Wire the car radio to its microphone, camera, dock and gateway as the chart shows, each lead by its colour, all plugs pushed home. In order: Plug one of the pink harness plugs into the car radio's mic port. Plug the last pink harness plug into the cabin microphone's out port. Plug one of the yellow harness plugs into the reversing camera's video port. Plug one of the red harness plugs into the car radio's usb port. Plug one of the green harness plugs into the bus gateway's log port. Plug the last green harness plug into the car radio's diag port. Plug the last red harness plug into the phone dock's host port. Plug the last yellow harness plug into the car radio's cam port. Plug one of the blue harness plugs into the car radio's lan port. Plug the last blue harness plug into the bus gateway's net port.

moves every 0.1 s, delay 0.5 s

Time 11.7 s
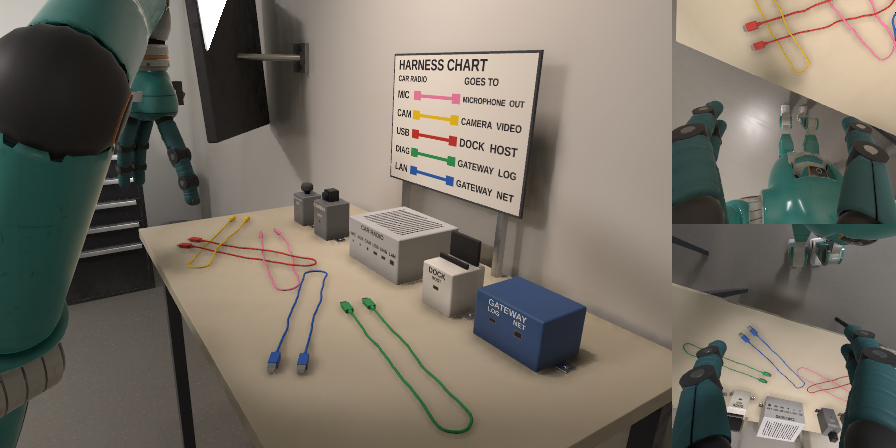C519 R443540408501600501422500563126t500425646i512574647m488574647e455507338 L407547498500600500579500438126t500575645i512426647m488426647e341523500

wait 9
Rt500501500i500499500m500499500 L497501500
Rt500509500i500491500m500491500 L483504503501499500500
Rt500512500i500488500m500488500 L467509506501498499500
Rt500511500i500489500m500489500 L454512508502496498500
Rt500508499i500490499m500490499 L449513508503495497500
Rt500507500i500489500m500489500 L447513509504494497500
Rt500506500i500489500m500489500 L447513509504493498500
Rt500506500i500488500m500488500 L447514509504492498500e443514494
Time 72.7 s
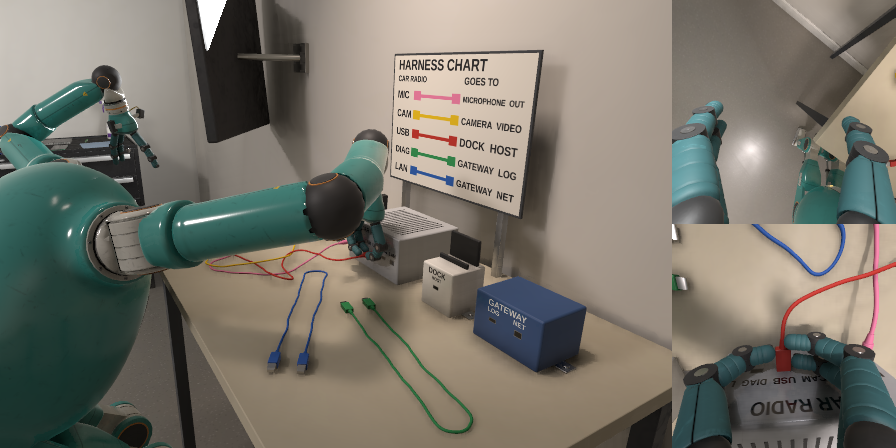C519 R517599490498600505448495586012t500483630i512507631m488515631e501550416 L354568594511597523590500456126t500575645i512426647m488426647e285551572

hold
R502500501i500489493
R503500502
R505500503
R507501504
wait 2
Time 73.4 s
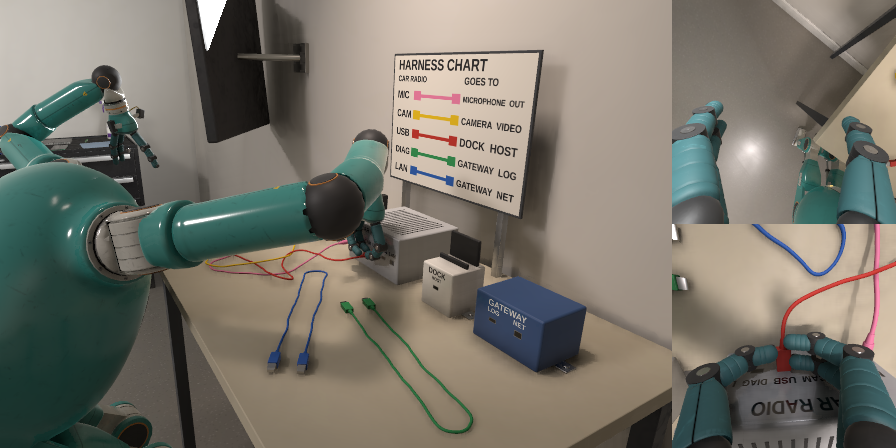C519 R517599490498600505449495586008t500485629i512508631m488512630e501550415 L354568594511597523590500456126t500575645i512426647m488426647e285551572

hold
R503500502
R501500501t500509495i500492495m500492497
Rt500503498i500497498m500497499
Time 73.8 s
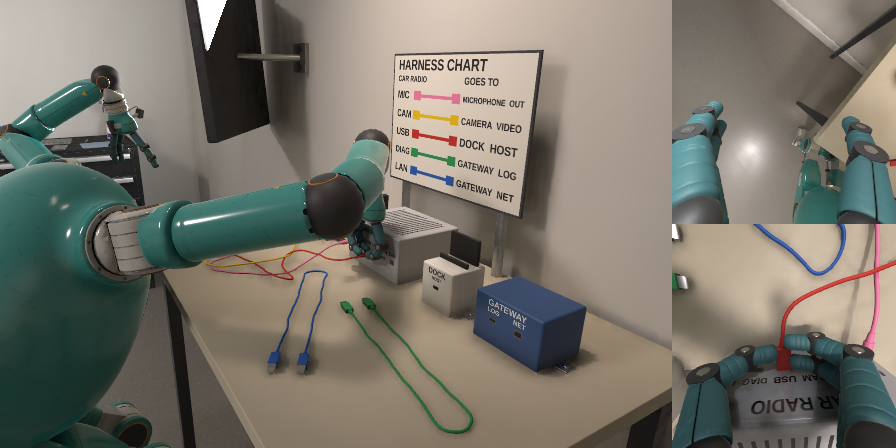C519 R517599490497600504448495585008t500485629i512508631m488512630e501550416 L353568594511597523590500456126t500575645i512426647m488426647e285551572

R501501501t500499500i500501500m500501500
Rt500498500i500502500m500502500
Rt500497500i500504500m500503500
Rt500496500i500505500m500504500
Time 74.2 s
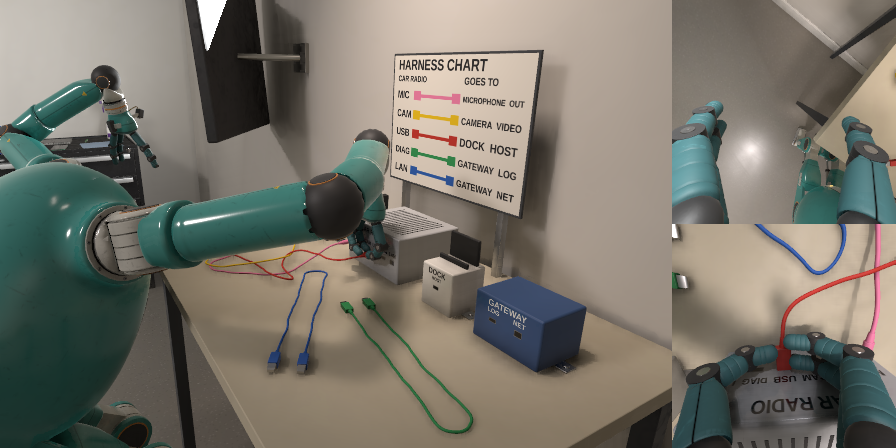C519 R517599490498600504448495586008t500485629i512508631m488512630e501550416 L354568594511597523590500456126t500575645i512426647m488426647e285551572

Rt500495500i500510500m500505500
Rt500498500i500509500m500502500
Rt500501500i500506500m500501500
Ri500502500
hold
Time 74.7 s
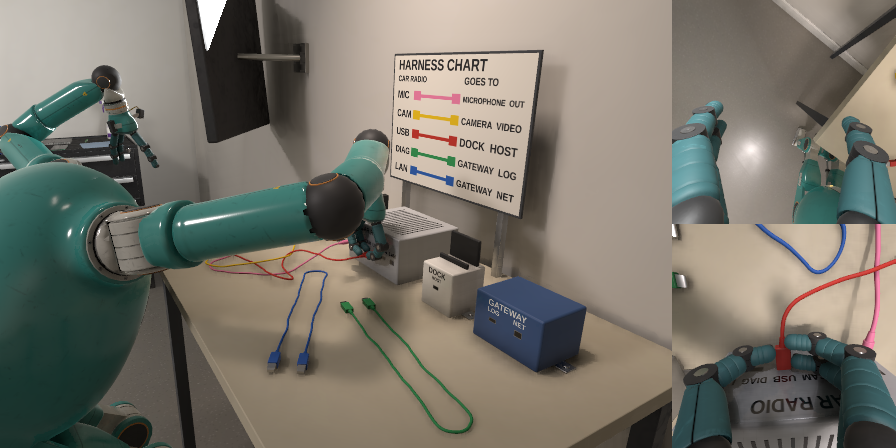C519 R518599490498600505448495586012t500483630i512509631m488514630e501550416 L354568594511597523590500456126t500575645i512426647m488426647e285551572

hold
R500496500
R500491499t500496500i500504500m500504500
R497487497t500487501i500512500m500513500
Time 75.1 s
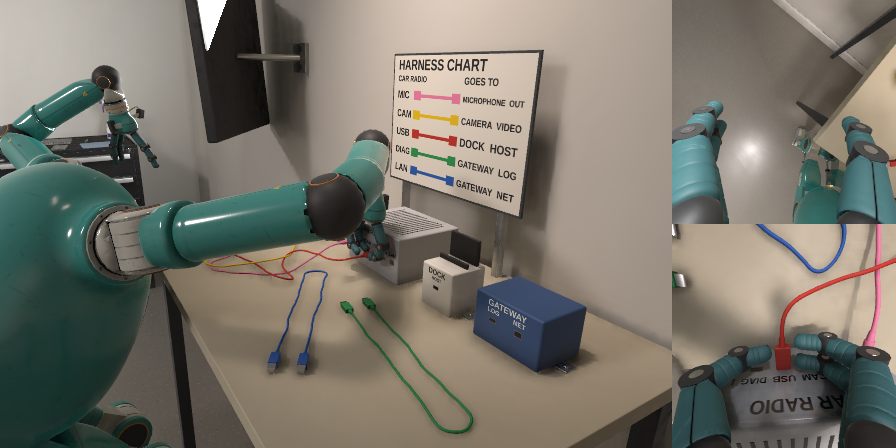C519 R518599490498600505449495586022t500479630i512518630m488518630e501550416 L354568594511597523590500456126t500575645i512426647m488426647e285551572

R494485492t500487500i500513500m500513500
R494486481
R496489471500499500500
R500493463500491501500
R502499461500480501500
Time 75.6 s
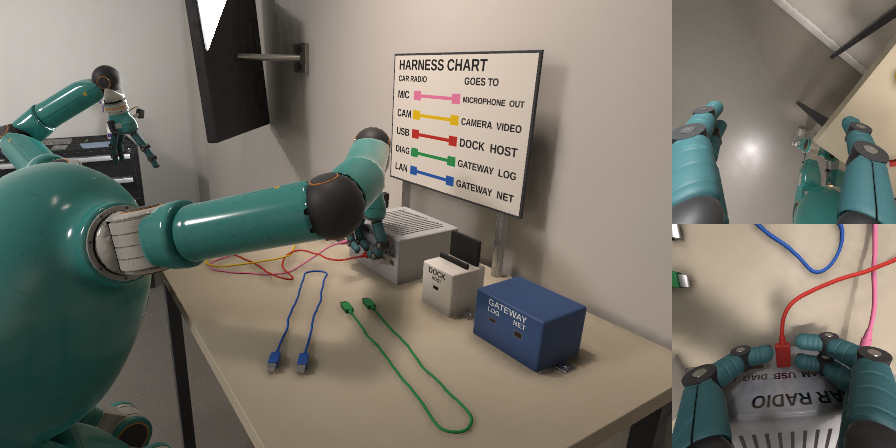C519 R518597490498600505449495586021t500480630i512519631m488519630e501550416 L354568594511597523590500456126t500575645i512426647m488426647e285551572

R503504462500468501500
R502506464500458501500
R501509468500454501500
R500511473500453501500
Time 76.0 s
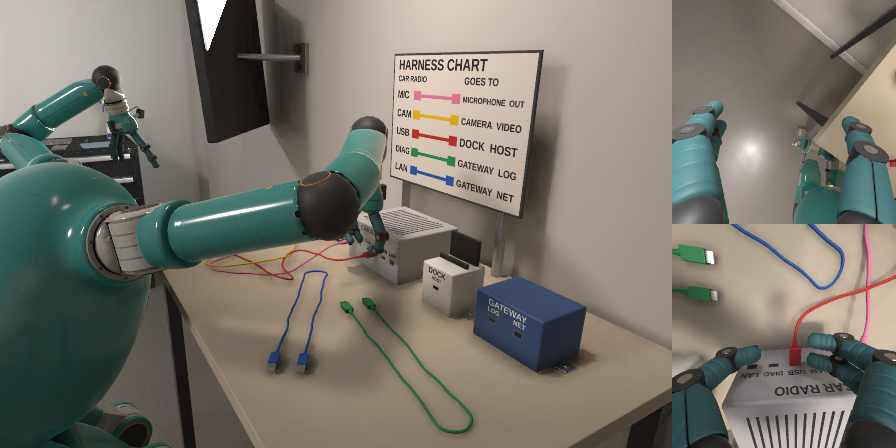C519 R516591482498600505448495585046t500468629i512531631m488531630e498548409 L354568594511597523590500456126t500575645i512426647m488426647e285551572

R500511479500453501500
R500509484500455501500
R500507489500463501500
R500505493500473500500
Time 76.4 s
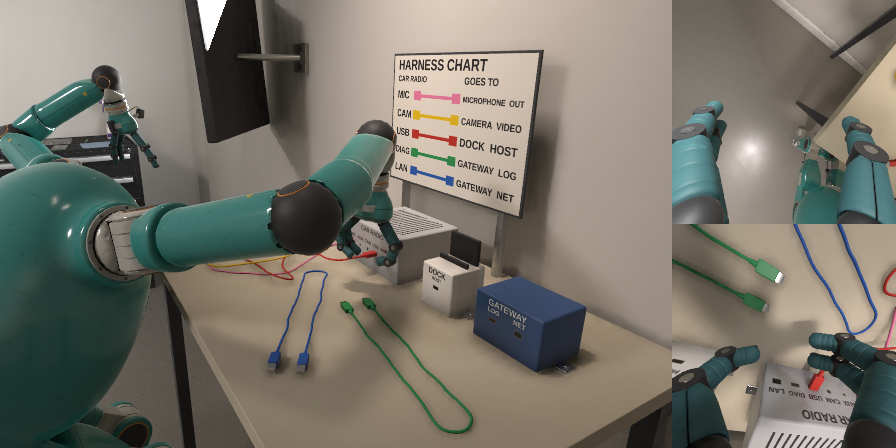C519 R517592466495600503416494555047t500467629i512532631m488531630e492549396 L354568594511597523590500456126t500575645i512426647m488426647e285551572

R500503496500485500500
hold
hold
hold
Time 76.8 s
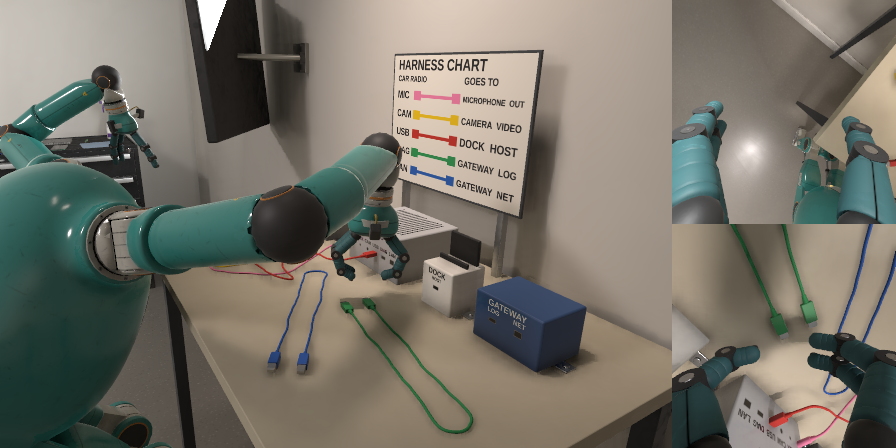C519 R517597456493600499401493489047t500467629i512532631m488531630e488548390 L354568594511597523590500456126t500575645i512426647m488426647e285551572

hold
R502509497t500507500i500492500m500492500
R504518494t500501501i500499500m500499500
R504522494t500507497i500493498m500493498
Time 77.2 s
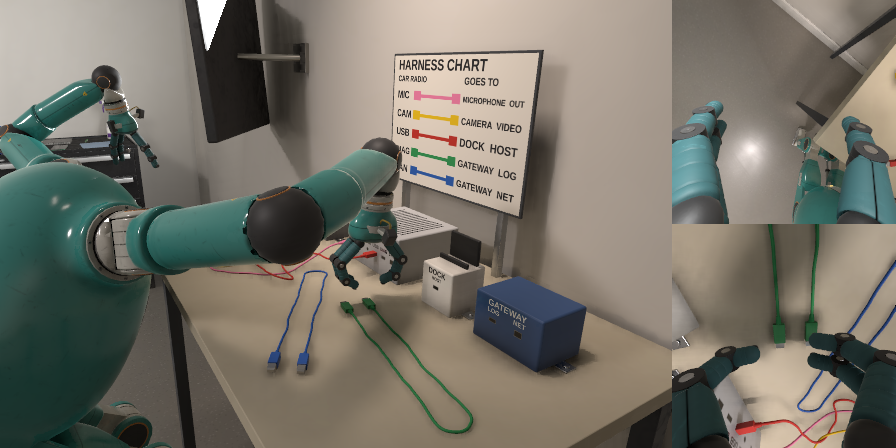C519 R517598454494600498407493464047t500467629i512532631m488531630e488548389 L354568594511597523590500456126t500575645i512426647m488426647e285551572

R502521496t500505500i500495500m500495500
R501517498i500495500m500495500
R500511499i500496501m500496501
R500505500t500502500i500496500m500497500
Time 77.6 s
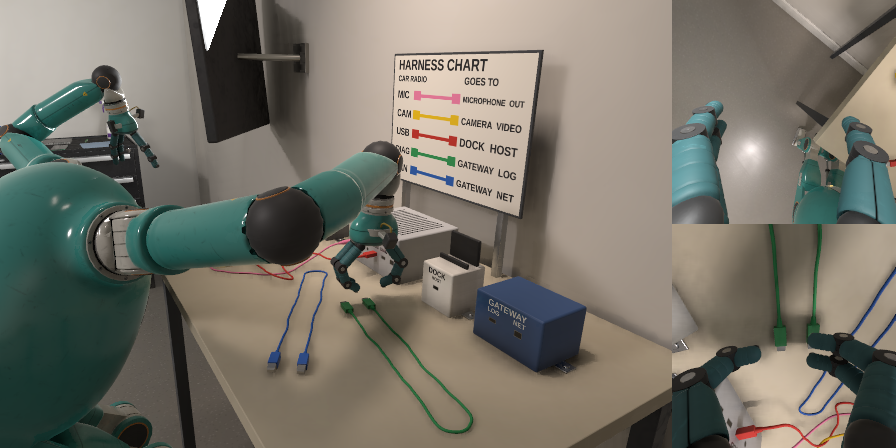C519 R518602452494600497407493464040t500471630i512528631m488528630e487548388 L354568594511597523590500456126t500575645i512426647m488426647e285551572

Ri500497500
Ri500499500m500500501
Rt500504498i500495498m500495499
Rt500506498i500494498m500494498
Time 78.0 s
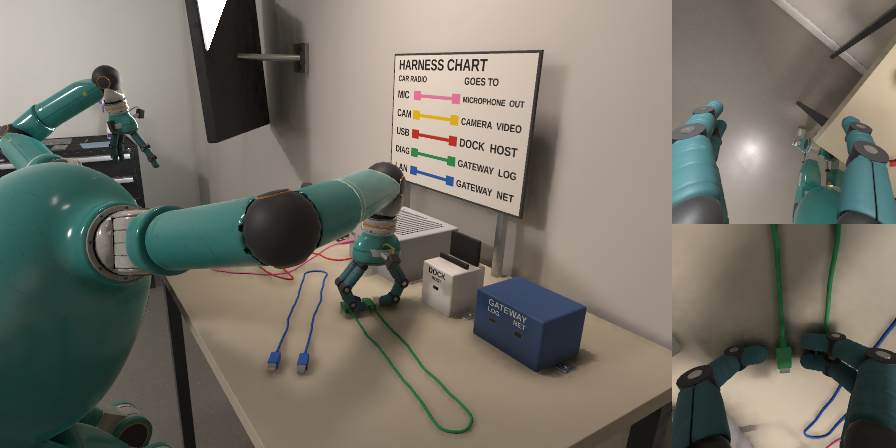C519 R519609451493600497407493464031t500475629i512524630m488523630e487549388 L354568594511597523590500456126t500575645i512426647m488426647e285551572

Rt500503499i500496499m500496499
R500501500t500502500i500497500m500497500
Rt500502500i500498500m500498500
Ri500497500m500497500
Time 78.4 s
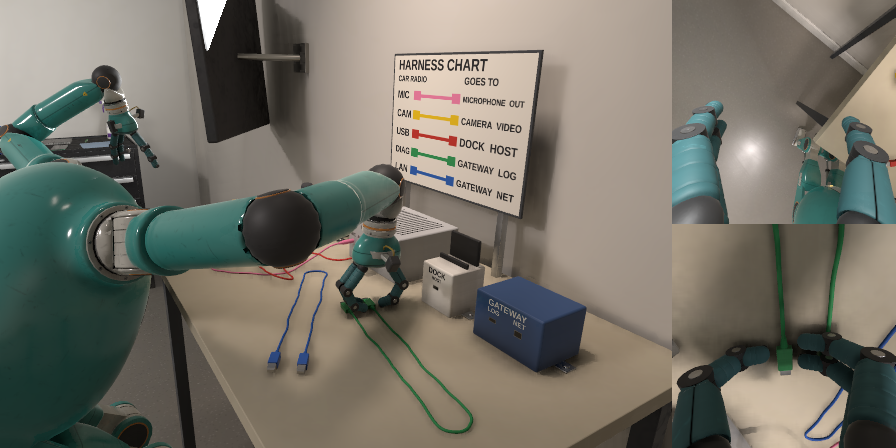C519 R519609452494600498407493464027t500477629i512521630m488521630e487549388 L354568594511597523590500456126t500575645i512426647m488426647e285551572

Rt500503500i500497500m500497500
Ri500497500m500496500
Rt500503500
Ri500498500m500496500
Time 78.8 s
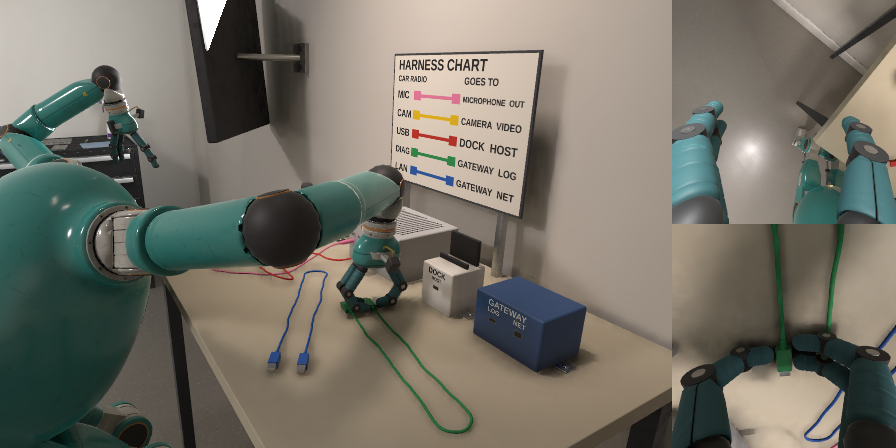C519 R518609451493600497407493464017t500482628i512516629m488516629e487549388 L354568594511597523590500456126t500575645i512426647m488426647e285551572

Rt500503499i500498500m500496500
Ri500498500m500495499
Rt500503499i500498500
Ri500498500m500495499
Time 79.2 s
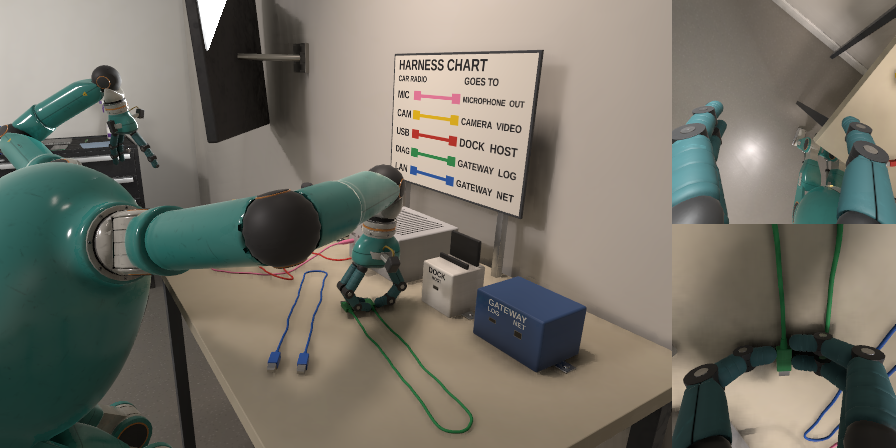C519 R518609451493600497407493464012t500484628i512512629m488514629e487549388 L354568594511597523590500456126t500575645i512426647m488426647e285551572

Rm500495499
Rt500504499
Rm500494499
R500500500i500498499m500494498
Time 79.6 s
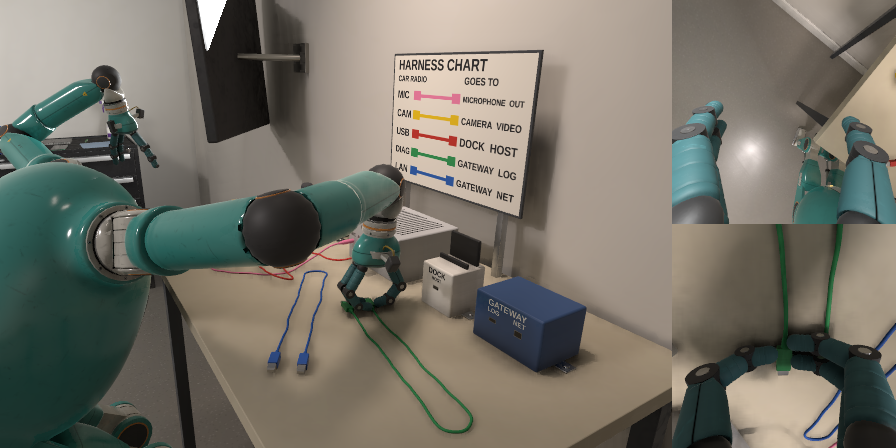C519 R518609451493600497407493464010t500485628i512511629m488514630e487549388 L354568594511597523590500456126t500575645i512426647m488426647e285551572

R500498500
R500494500i500497499
R501490500
R501486500
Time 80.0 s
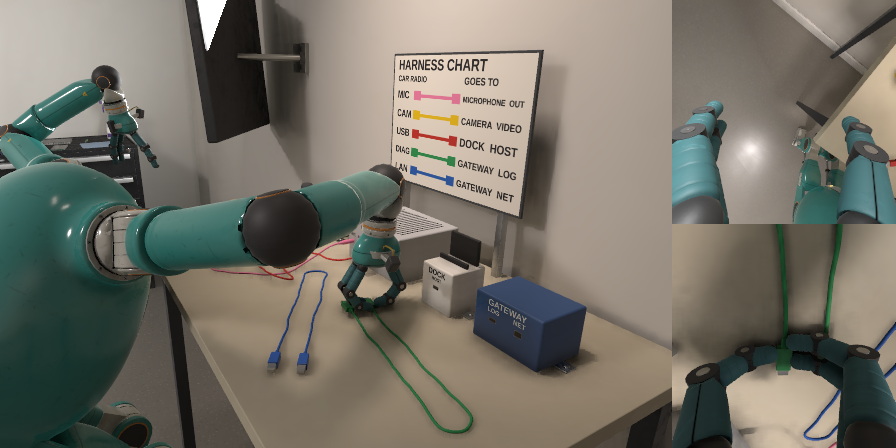C519 R518609451493600497407493464009t500485628i512510629m488513630e487549388 L354568594511597523590500456126t500575645i512426647m488426647e285551572

R500484500
R500483501t500505497
R500484500
R500488500
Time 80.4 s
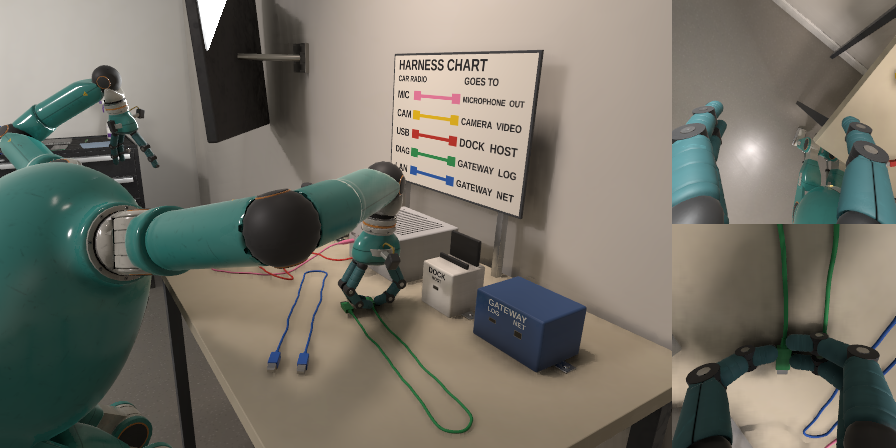C519 R519607451494600497407493464009t500485629i512510629m488513630e487549388 L354568594511597523590500456126t500575645i512426647m488426647e285551572

R500493500
hold
hold
hold
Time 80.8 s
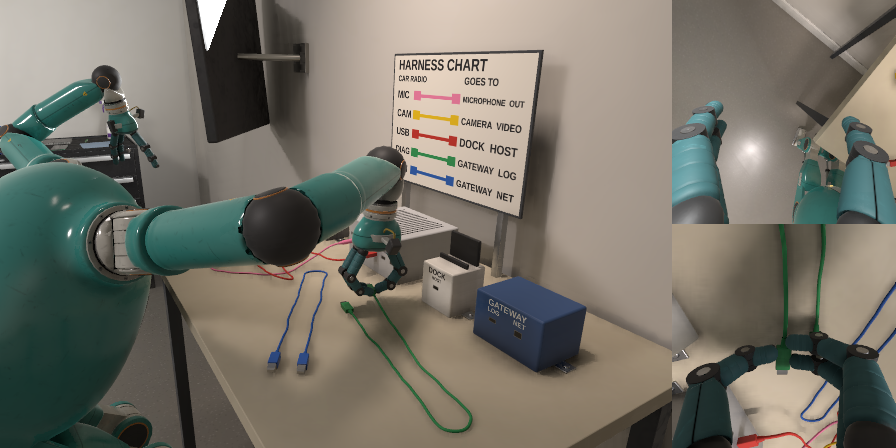C519 R519600451494600498407493464009t500485629i512510630m488513630e487548388 L354568594511597523590500456126t500575645i512426647m488426647e285551572

R506493492500503500500t500508496i500496499m500492497
R512486483500507500500t500509495i500495498m500491496
R520485472499518500500
R526487464498531500500t500510494i500494497m500490495
R529492459498539501500
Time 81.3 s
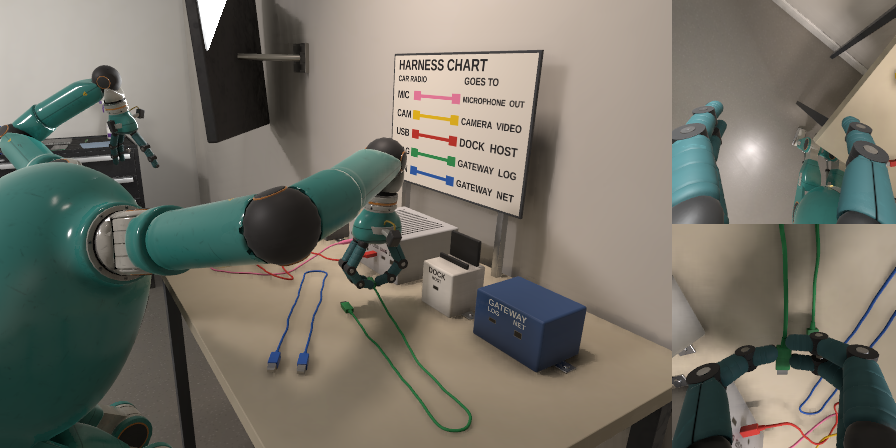C519 R519598451494600497407493464009t500485629i512510630m488513630e487548388 L354568594511597523590500456126t500575645i512426647m488426647e285551572

R530496458498542501500
R530499458498542501500
R530501459498541501500
R531504463498540501500
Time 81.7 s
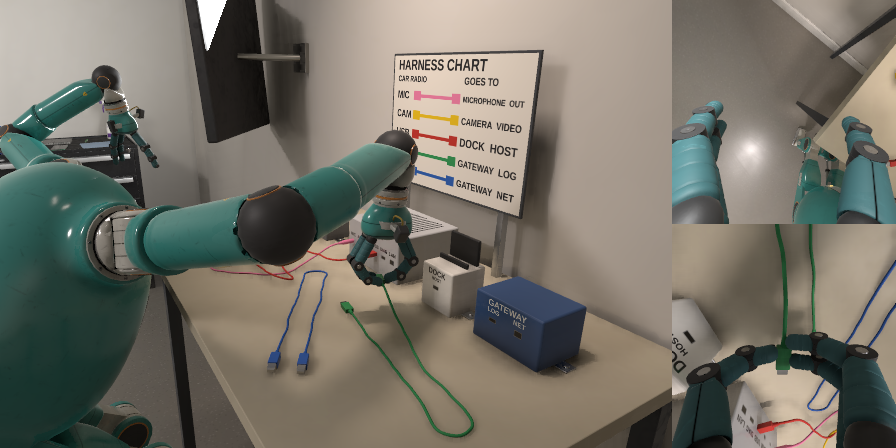C519 R525593443493600498402493483009t500485629i512510630m488513631e484547386 L354568594511597523590500456126t500575645i512426647m488426647e285551572

R530508470498536501500
R527512483499524500500
R522514494499511499500
R515513501
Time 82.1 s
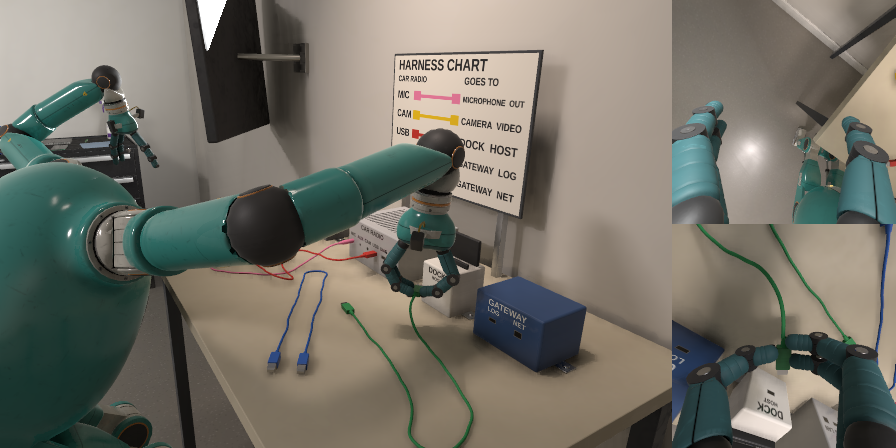C519 R538591425490600501411491544009t500485629i512510630m488512631e483547384 L354568594511597523590500456126t500575645i512426647m488426647e285551572

R510509504
R505505503500500500500
hold
hold
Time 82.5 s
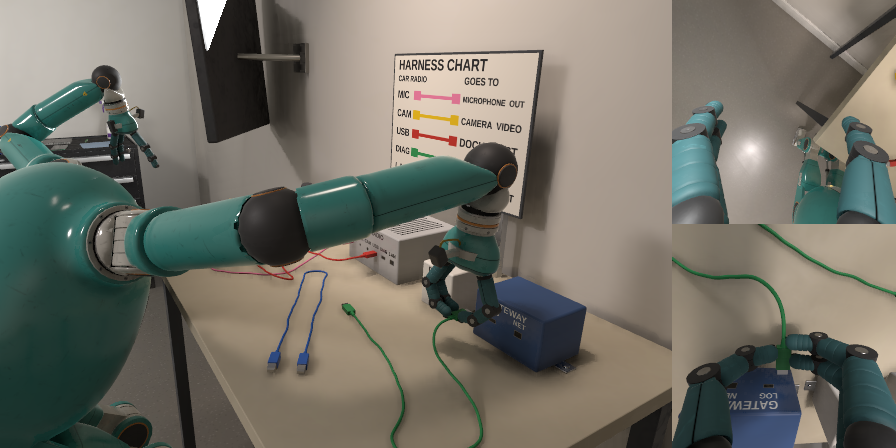C519 R549594414490599505437490577009t500485629i512510630m488512631e486548388 L354568594511597523590500456126t500575645i512426647m488426647e285551572

R500499500500500499500
hold
hold
hold
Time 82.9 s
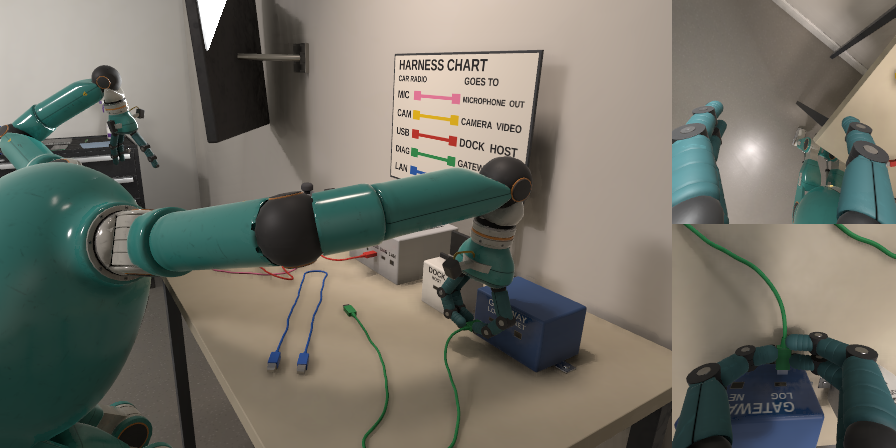C519 R554598415490599504440490579009t500485629i512510630m488512631e490550391 L354568594511597523590500456126t500575645i512426647m488426647e285551572

R505498503501501500500
R510496505
R510498505
R506503504
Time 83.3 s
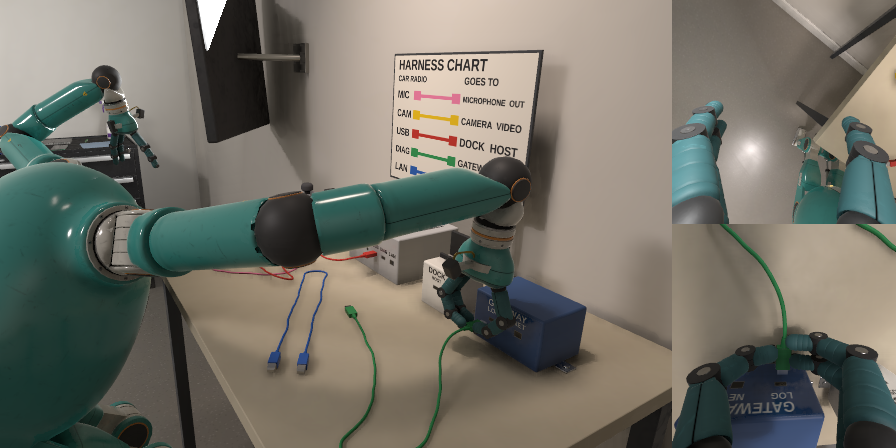C519 R554598415491599504440491579009t500485629i512510630m488512631e490550391 L354568594511597523590500456126t500575645i512426647m488426647e285551572

R504505503
R504505503
R505504504
R505502503
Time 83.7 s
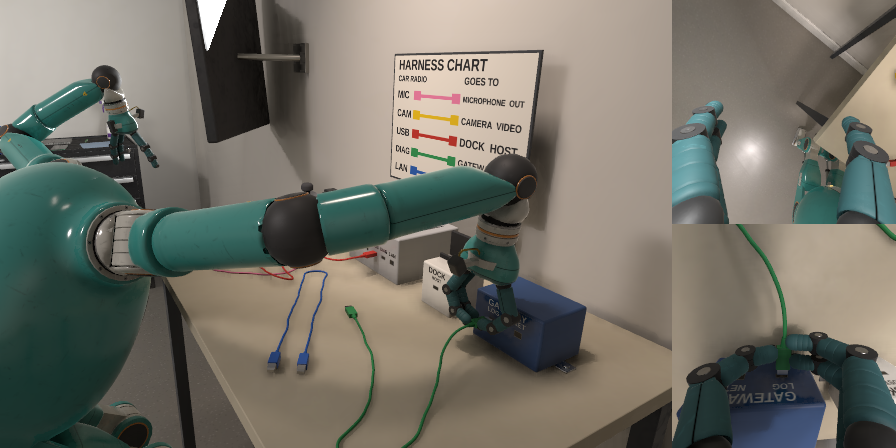C519 R557597417491599505440490580009t500485629i512510630m488512631e492551394 L354568594511597523590500456126t500575645i512426647m488426647e285551572

R505499503
R505498503m500487493
R504499503
hold
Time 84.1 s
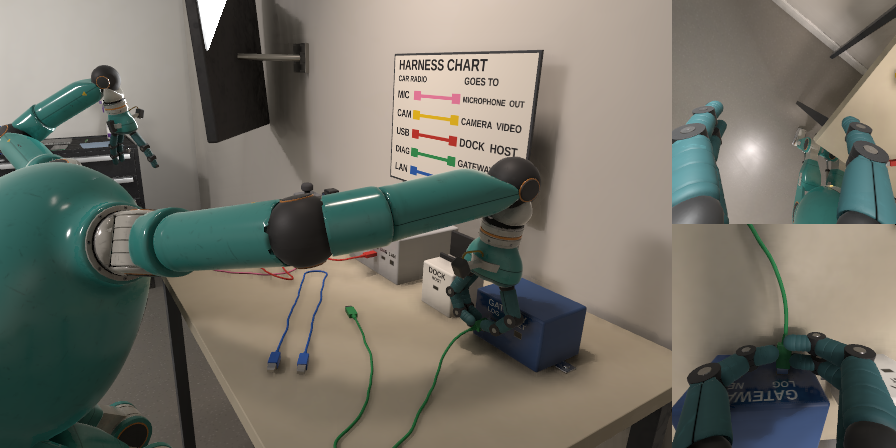C519 R559599418490599505441490580006t500487629i512505628m488514631e493552396 L354568594511597523590500456126t500575645i512426647m488426647e285551572

R502500502
hold
hold
R495501498
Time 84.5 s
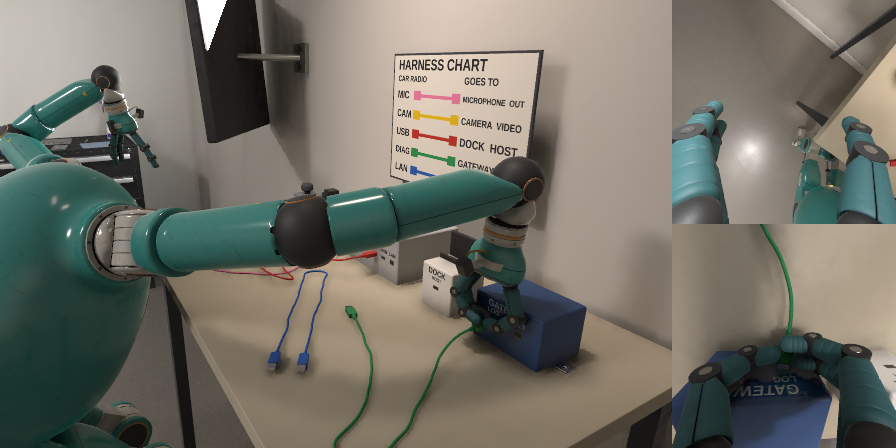C519 R560598418490599505441490580005t500488629i512504627m488514632e494553397 L354568594511597523590500456126t500575645i512426647m488426647e285551572

R488501494
R482503491500501500500t500507496i500499500m500486492
R480504491
R480507492499503498500
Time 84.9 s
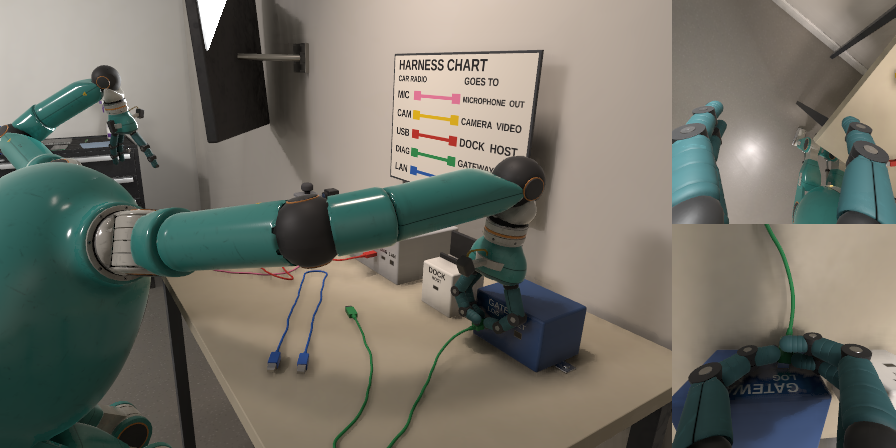C519 R560598418490599505441490580005t500488629i512504627m488514632e494553398 L354568594511597523590500456126t500575645i512426647m488426647e285551572

R481510494498504497500
R484514496497504496500
R489517497497505496500
R494515499498504496500
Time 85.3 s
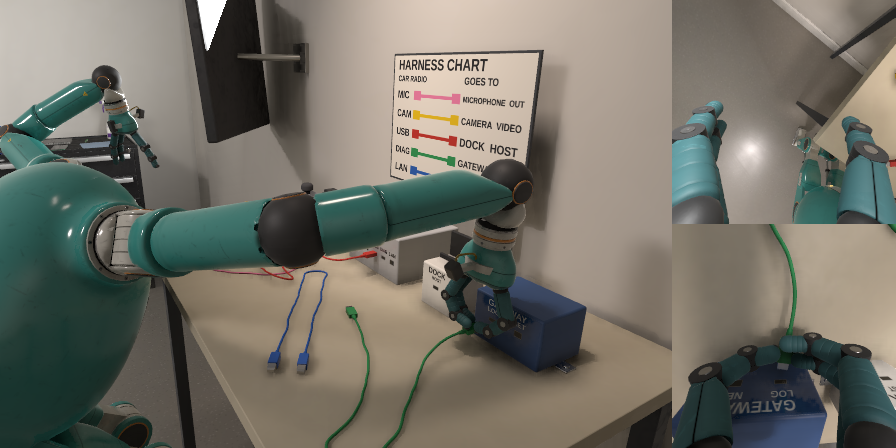C519 R555599416491599505441491580004t500487629i512504627m488514632e490551392 L354568594511597523590500456126t500575645i512426647m488426647e285551572

R498511500498503497500
R500506500
Rt500506497m500489494
Rt500502499m500496499
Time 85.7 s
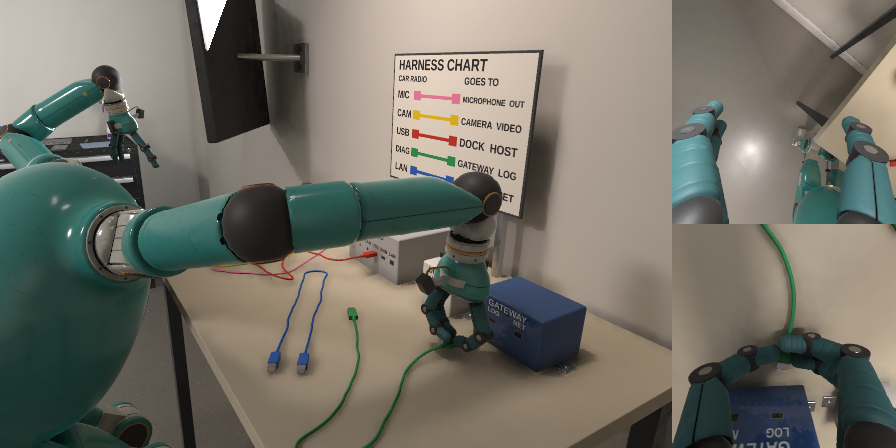C519 R547605413498600501446497584004t500487629i512503627m488514632e480545382 L354568594511597523590500456126t500575645i512426647m488426647e285551572

Rt500499500i500501500m500501501
Rt500498500i500503500m500503501
Rt500496500i500504501m500504501
Rt500495500i500506501m500505500
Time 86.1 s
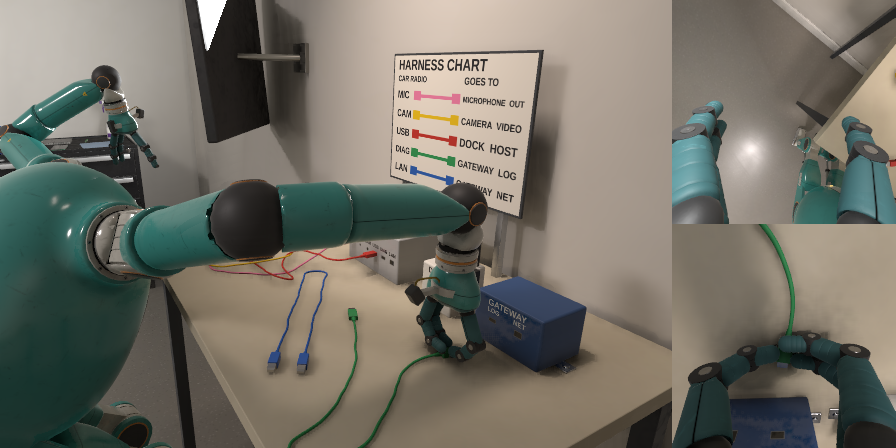C519 R546608413501600500448500586005t500487629i512503627m488514631e479544382 L354568594511597523590500456126t500575645i512426647m488426647e285551572

Rt500491501i500515503m500509499
R500501500i500519504m500506499
Rt500496500i500523505m500503499
Ri500520505
Ri500517505
Ri500505503
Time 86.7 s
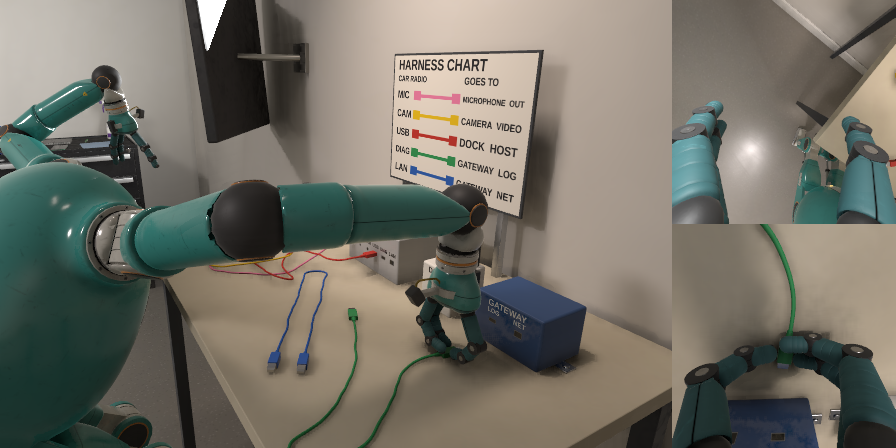C519 R547608413500600500448500586010t500483629i512504626m488517632e479544382 L354568594511597523590500456126t500575645i512426647m488426647e285551572

R500499500t500496500i500498500m500504500
R500493500t500490501i500500499m500509500
R501488500
R503483501
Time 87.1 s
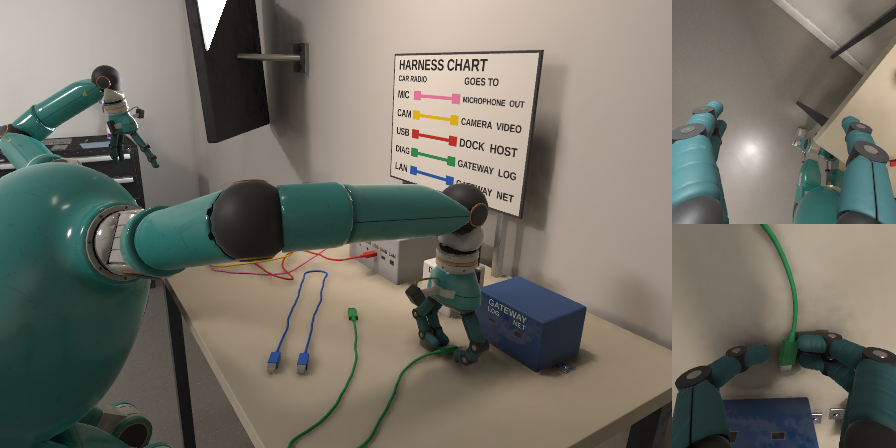C519 R546608413500600500448500586029t500477630i512524629m488522631e479545382 L354568594511597523590500456126t500575645i512426647m488426647e285551572

R504481503t500497500
R504483503
R503488502
R502494501
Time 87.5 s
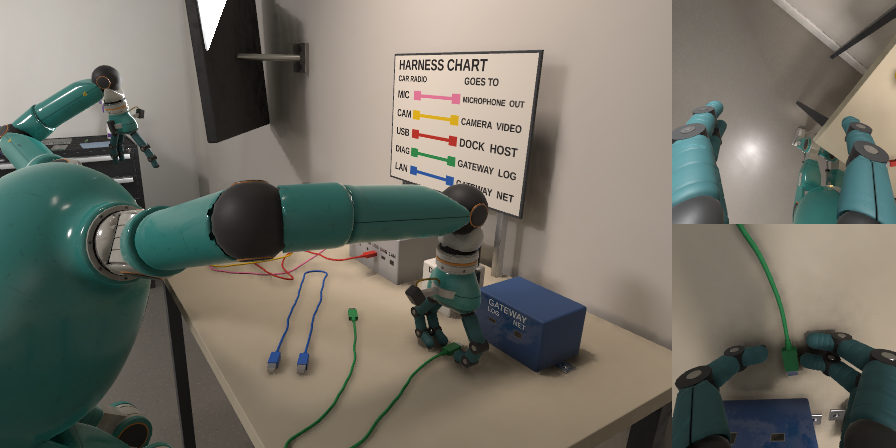C519 R546607413500600500448500586037t500474629i512529631m488525631e479544382 L354568594511597523590500456126t500575645i512426647m488426647e285551572

R501498500
hold
hold
hold
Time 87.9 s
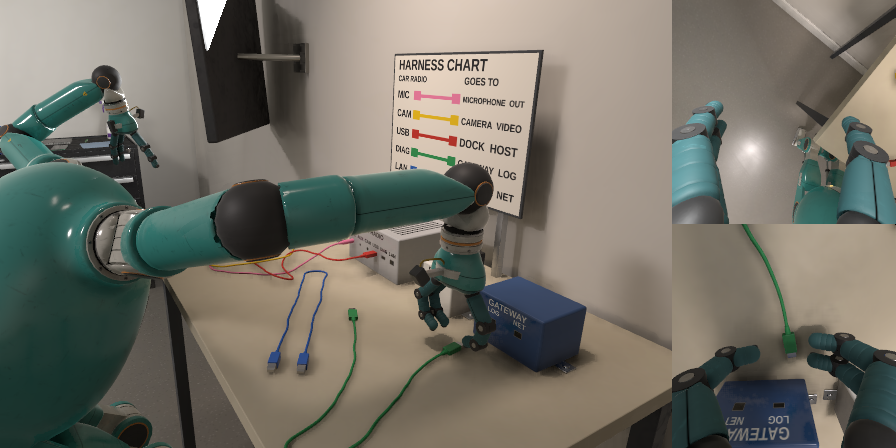C519 R548600414500600500448500586047t500467630i512532631m488531631e480545383 L354568594511597523590500456126t500575645i512426647m488426647e285551572

R497510501500497500500t500508500i500492500m500491500
R495519503500493500500t500501500i500499500m500498499
R496522502500491500500t500506497i500495498m500494498
R497521501500491500500t500505500i500495500m500495500
R498516501500494500500t500505500i500495500
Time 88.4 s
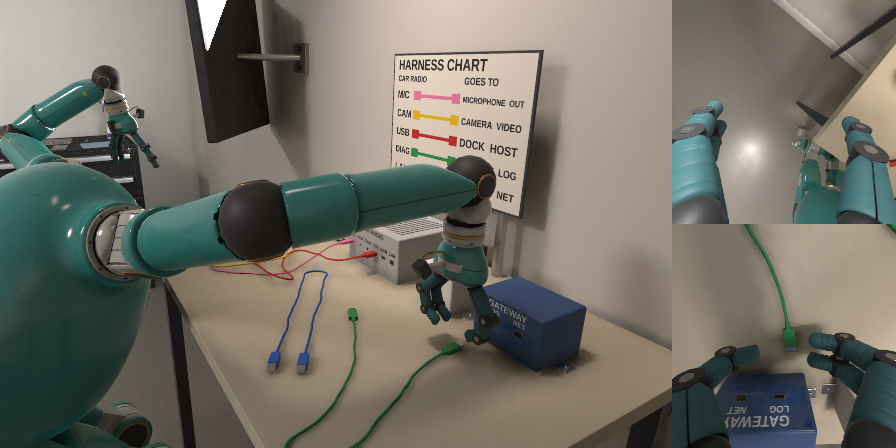C519 R548598414500600500448500586048t500467630i512532631m488531631e481545383 L354568594511597523590500456126t500575645i512426647m488426647e285551572

R500510500i500496501m500496501e500504498
R500505500t500502500i500496500m500497500
R500503500t500502500
Rt500503500
